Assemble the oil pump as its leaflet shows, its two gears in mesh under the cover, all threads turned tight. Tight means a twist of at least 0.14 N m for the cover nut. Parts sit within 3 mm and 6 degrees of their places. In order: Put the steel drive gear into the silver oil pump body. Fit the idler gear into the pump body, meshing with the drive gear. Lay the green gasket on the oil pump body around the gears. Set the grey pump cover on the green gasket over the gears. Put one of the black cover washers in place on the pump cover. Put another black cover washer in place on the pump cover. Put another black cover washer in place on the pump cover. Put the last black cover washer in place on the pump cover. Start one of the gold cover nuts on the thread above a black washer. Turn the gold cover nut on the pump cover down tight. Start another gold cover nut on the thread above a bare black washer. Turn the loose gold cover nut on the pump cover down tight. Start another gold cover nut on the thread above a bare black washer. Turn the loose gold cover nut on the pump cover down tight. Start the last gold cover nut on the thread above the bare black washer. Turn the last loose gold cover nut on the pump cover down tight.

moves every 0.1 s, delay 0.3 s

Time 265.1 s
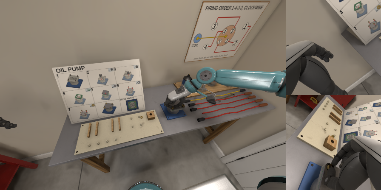C544 R541604331501600500400501508001t518534606i518558608m507543571e619539289 L383582278500600500525500403096t515512623i521394624m504394625e376519184 E486544

R501501499500538501500m500500497e503509496
R501501499500542500500e498517503
R501501499500549500500
R501501499501550501500m500501498
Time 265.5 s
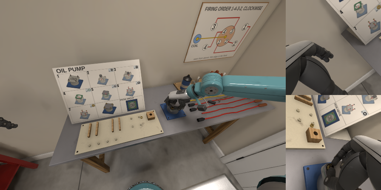C544 R542605331501600500420501560001t518534606i518558609m507543567e623539284 L383583278500600500525500403096t515512623i521394624m504394625e376519185 E486544

R501500499501542501500
R500500499500535500500
R500500499500532500500
R500500499500526500500t501507497i501493496
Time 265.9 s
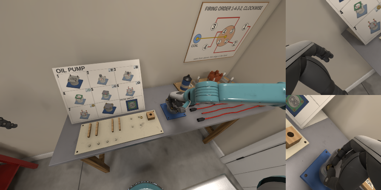C544 R542605331500600500479500598001t517534606i518557609m507544564e617545291 L383583278500600500525500403096t515512623i521394624m504394625e376519184 E486544

R500500500500514500500t500501499i500499499
Rt500499500i500501500
Rt501498500i500502500
Rt501497500i500503500
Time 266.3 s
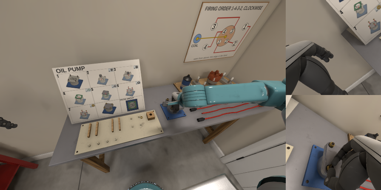C544 R542605331500600500517500598002t517534606i518557609m507544563e611547298 L383583278500600500525500403096t515512623i521394624m504394625e376519184 E486544

Rt500495501i499506500m500499502
Rt500498500i499505499m500499506
R500500500500499500500
R499501500500483500500m500500506
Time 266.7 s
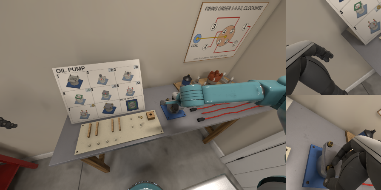C544 R542605331500600500521500598004t517532606i518559609m507544563e610548299 L383583278500600500525500403096t515512623i521394624m504394625e376519184 E486544

R499501500500462500500m500500505
R499501500500449500500m500500504
R499500500500446500500
R499500501500450500500m500500502
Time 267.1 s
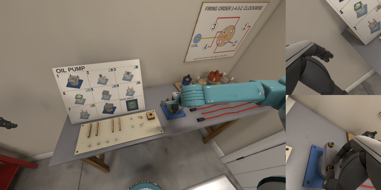C544 R542605331500600499505501600008t517530606i518564608m507543570e615547294 L383583278500600500525500403096t515512623i521394624m504394625e376519184 E486544

R499500501500455501500
R500500501500462501500
R500500501501478501500
Rt500504500i500496500
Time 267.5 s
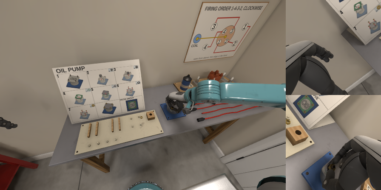C544 R542605331502600499444502583008t517530606i518564608m507543574e622545285 L383583278500600500525500403096t515512623i521394624m504394625e376519184 E486544

Rt500505500i501495500
Ri501495500
Rt500499500i501495500
Rt500497500i500495500
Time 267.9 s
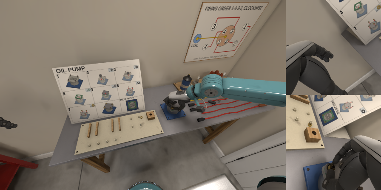C544 R541606331501600500419500558007t517531606i518563608m507543574e623544283 L383583278500600500525500403096t515512623i521394624m504394625e376519184 E486544

Rt500499499i500499499
R500500500t501508496i501492495m500500498
Rt502517491i503486490m500500497
Rt502519489i504482487m500500497
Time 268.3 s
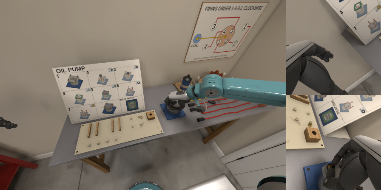C544 R542605331501600500419500558003t517532607i519558608m507543574e623544283 L383583278500600500525500403096t515512623i521394624m504394625e376519184 E486544

Rm500500497
R500500500500503500500t502520488i504480486m500500497
R500500499500512500500m500500497e499497501
R500500500500521500500i504480486m500500497
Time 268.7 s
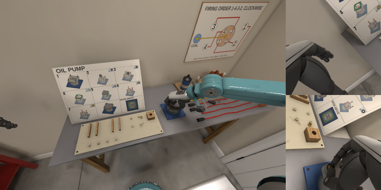C544 R542605331501600500419500558001t518534606i519558608m507543571e623544283 L383583278500600500525500403096t515512623i521394624m504394625e376519184 E486544

R500500500500524501500
R501501500500523501500m500500497
R500501500500520500500
R500501500500519500500m500500497
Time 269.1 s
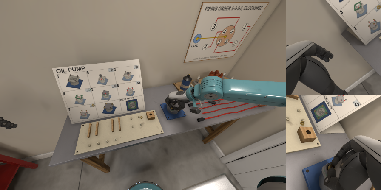C544 R542605331501600500435500576001t517534606i519558608m507543567e623544284 L383583278500600500525500403096t515512623i521394624m504394625e376519185 E486544

R500500500500518500500
R501500500500517500500
R501501500500516500500m500501499
R501501500500515500500
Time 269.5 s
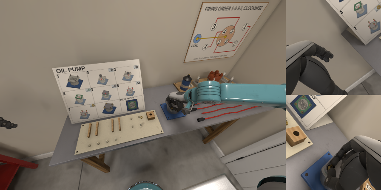C544 R542605331500600500456500590001t517534606i519558608m507543564e622545286 L383583278500600500525500403096t515512623i521394624m504394625e376519185 E486544

R500501500500514500500
R500501500499514500500
R500501500499514500500
R501501500500513500500e491499510
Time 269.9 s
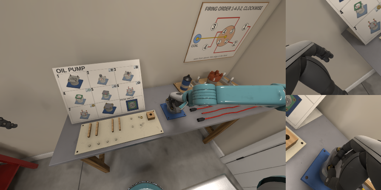C544 R542605331500600500480500598001t516534606i519558609m507544563e618546290 L383583278500600500525500403096t515512623i521394624m504394625e376519185 E486544

R501501500500513500500
R501501500500513500500
R501501500499514500500
R501501500500512500500
